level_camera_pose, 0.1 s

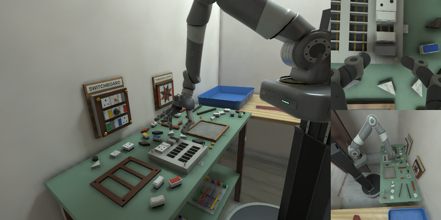R 33 379 794, -34 87 -35, -77 -5 63, 52, tips 0 -39 176, 30 125 157, 0 36 178, -30 125 157. Base. Camera 1291, -2 33 94, 100 8 0
R508595448466587465423495563052t500500500i500500500m500500500r500500500 B500500500

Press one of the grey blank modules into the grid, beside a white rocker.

R508597448466587465423495563052i500499500
